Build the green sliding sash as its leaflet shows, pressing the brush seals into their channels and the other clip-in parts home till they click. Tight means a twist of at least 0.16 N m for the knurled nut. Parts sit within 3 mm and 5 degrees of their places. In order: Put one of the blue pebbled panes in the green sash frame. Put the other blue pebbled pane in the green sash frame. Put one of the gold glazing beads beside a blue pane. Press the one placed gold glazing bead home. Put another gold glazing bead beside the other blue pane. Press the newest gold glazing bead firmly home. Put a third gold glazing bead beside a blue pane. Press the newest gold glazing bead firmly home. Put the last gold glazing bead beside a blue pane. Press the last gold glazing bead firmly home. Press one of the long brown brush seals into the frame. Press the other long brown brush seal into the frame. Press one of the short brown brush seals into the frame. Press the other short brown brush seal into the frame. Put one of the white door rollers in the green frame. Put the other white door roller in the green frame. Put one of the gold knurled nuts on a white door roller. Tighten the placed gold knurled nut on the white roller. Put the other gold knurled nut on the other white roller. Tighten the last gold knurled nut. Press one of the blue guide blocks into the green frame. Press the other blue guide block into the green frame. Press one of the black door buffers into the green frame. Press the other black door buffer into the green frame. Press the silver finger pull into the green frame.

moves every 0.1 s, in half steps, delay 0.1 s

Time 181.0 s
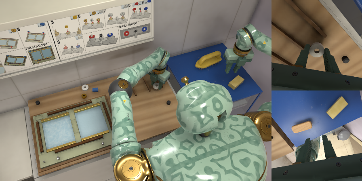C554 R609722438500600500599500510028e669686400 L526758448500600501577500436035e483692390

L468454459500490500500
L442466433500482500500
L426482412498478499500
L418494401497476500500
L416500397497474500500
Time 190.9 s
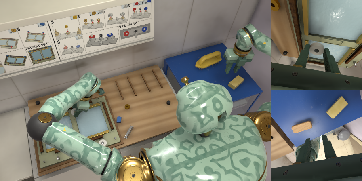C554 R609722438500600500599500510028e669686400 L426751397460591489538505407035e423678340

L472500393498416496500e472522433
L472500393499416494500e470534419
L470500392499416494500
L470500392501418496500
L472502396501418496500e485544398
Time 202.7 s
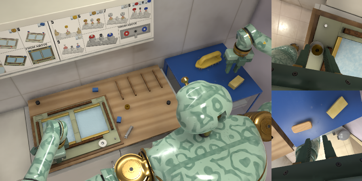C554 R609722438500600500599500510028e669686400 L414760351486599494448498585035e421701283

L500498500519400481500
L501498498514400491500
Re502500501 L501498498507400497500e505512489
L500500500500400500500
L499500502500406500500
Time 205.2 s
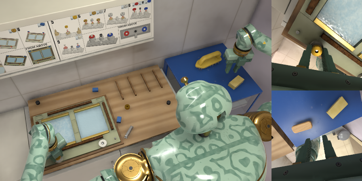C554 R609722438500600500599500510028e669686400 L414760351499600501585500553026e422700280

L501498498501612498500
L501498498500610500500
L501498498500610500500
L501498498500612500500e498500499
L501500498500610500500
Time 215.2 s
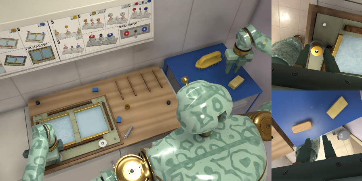C554 R609722438500600500599500510028e669686400 L414761351499600501449499586035e423701279

L500498500500382500500
L498500499500382500500
L500500497500380500500
L501500498501388498500e503510500
L500500500501430498500
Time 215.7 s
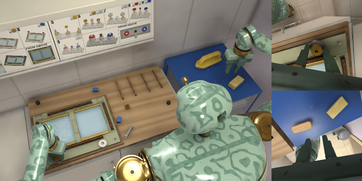C554 R609722438500600500599500510028e669686401 L414761351499600501400499496035e423703279

L500500500500474500500
hold
hold
L500498500500546500465
L500498500500590500500
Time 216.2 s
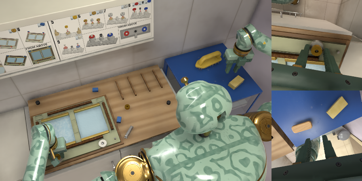C554 R609722438500600500599500510028e669686401 L414761351499600501402499478035e423703279

L500500500500608500500
L500500500500610500500
L500500500500612500500e502498501
L500500500500612500500
L500500500500610500500
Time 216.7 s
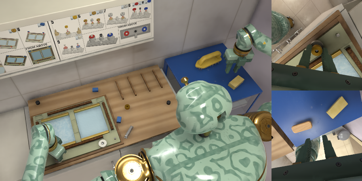C554 R609722438500600500599500510028e669687401 L414761351499600501428499570026e423702279

L500500500500610500500
Re502500501 L500500500500612500500e500500500
L500500500500612500500
L500500500500610500500
L501500498500610500500
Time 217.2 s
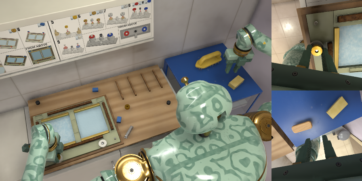C554 R609722438500600500599500510028e669687401 L414761351500600501521499598026e422701280

L501500498500610500500
L501500498500612500500
L500500500500610500500e498500499
Re501492496 L500500500500610500500
L500500500500612500500
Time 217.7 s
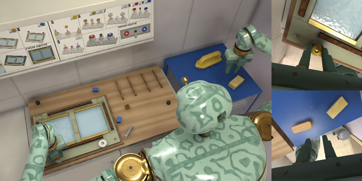C554 R609722438500600500599500510028e669686400 L414761351500600501594500535026e422699280

L501500498502612501500
L501500498502610501500e500502497
L501500498500610500500
L501500498500612500500
L500500500500610500500
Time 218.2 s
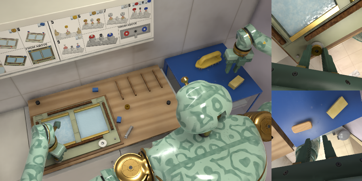C554 R609722438500600500599500510028e669685400 L414761351499600501579501439026e422698280

L500500500500610500500
L500500500500610500500e498500499
L501500498500612500500
L501500498500612500500
L501500498500610500500
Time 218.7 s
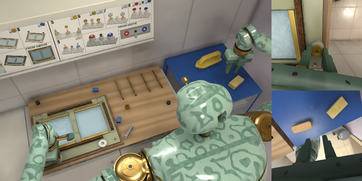C554 R609722438500600500599500510028e669685400 L414761351499600501490501400026e422697280

L500500500500602500500
L500500500500566500500
L500500500500526500500
hold
hold
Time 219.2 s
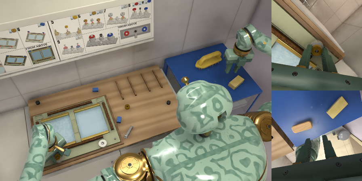C554 R609722438500600500599500510028e669685400 L413761351499600500436500423026e422696280

L501500498500454500510e500510497
L501500498500410500500
L500500500502390501500
L500498500500390500500
L500498500500390500500
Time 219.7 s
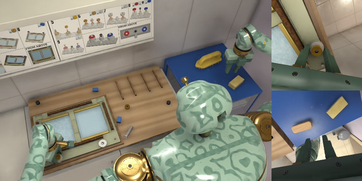C554 R609722438500600500599500510028e669686400 L414761351499600501492501400036e422698280

L500500500500388500500
L501500498500388500500e500508497
L501498498500388500500
L500498500500390500500
L500500500500390500500
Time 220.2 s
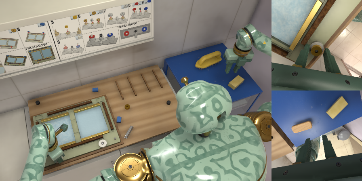C554 R609722438500600500599500510028e669686400 L414761351500600501581501441036e422698280

L500500500502390501500e500506497
L500498500502388501500
L500498500500390500500
L501500498500390500500
Re502500501 L500500500500390500500e500508500
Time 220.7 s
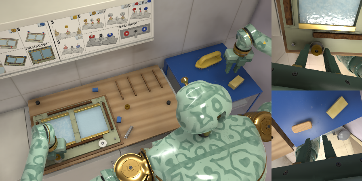C554 R609722438500600500599500510028e669686400 L414761351499600501593500537036e422699280

L498500499500390500500
L500498500500388500500
L501500498500388500500
L500498500500390500500e500508500
L500498500500396500500
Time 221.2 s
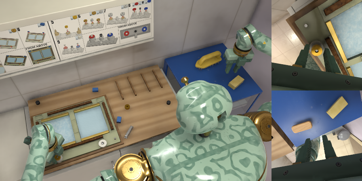C554 R609722438500600500599500510028e669686400 L414761351499600501518499598036e422701279

L500500500500434500500
L501498498500474500500
hold
hold
L500500500500544500464
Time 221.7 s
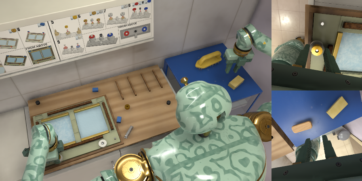C554 R609722438500600500599500510028e669686401 L414761351499600501478499598036e423701279

L500500500500586500500
L500500500500604500500
Re502500501 L500500500500604500500e500502500
L500500500500604500500
L500500500500602500500
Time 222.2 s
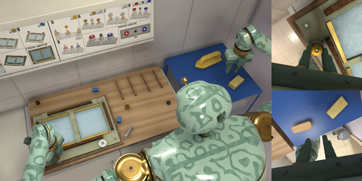C554 R609722438500600500599500510028e669686401 L414761351499600501553499585026e422700279

L500500500500604500500
L500500500500600500500
L500500500500582500500
L500500500500564500500
L500500500500554500500
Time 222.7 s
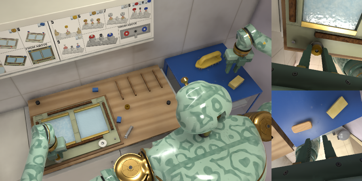C554 R609722438500600500599500510028e669686401 L414761351500600501598500517026e422699280

L500500500500552500500e498504499
L500500500500552500500
L500500500500552500500
L500500500500552500500
L500500500500552500500
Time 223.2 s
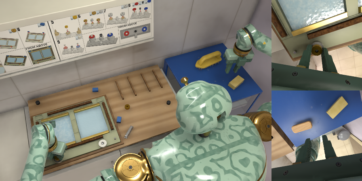C554 R609722438500600500599500510028e669686401 L414761351500600501595501470026e422699280

L500500500500552500500
L500500500500552500500
L500500500500552500500
L500500500500550500500
L500500500500550500500
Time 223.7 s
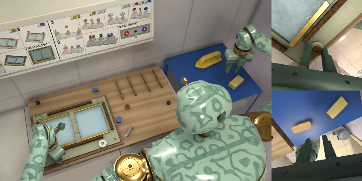C554 R609722438500600500599500510028e669686401 L413761351499600501571501429026e422698280

L500500500500552500500e498504499
L500500500500552500500
L500500500500552500500
L501500498500552500500
L501500498500552500500
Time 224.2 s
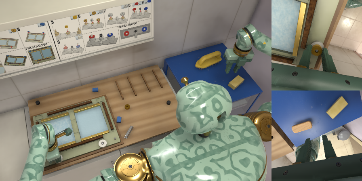C554 R609722438500600500599500510028e669686401 L413761351499600501531501405026e422698280

L501500498500552500500
L500502500500550500500
L500498500500494500500
hold
hold
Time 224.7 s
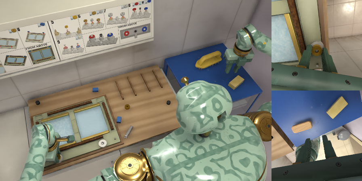C554 R609722438500600500599500510028e669686401 L413761351499600501509501400026e422697280

hold
hold
L501500498500498500510
hold
L500498500
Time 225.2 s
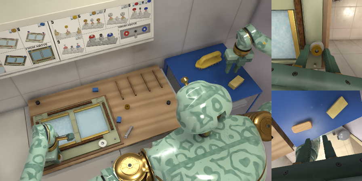C554 R609722438500600500599500510028e669686401 L414761351499600501511501401035e422697280

L500490500
L500478500
L505462504500494500500
L515452513500486500500
L540460537500466500500
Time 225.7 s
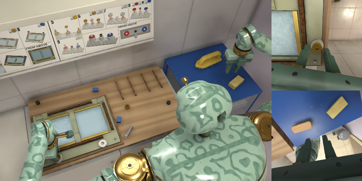C554 R609722438500600500599500510028e669686401 L415754353499600501516501401035e422697280

L565476560500442500500
L580490573500428500500
L585498577500424500500
L585500577501422498500
L585500577501422498500e487504607
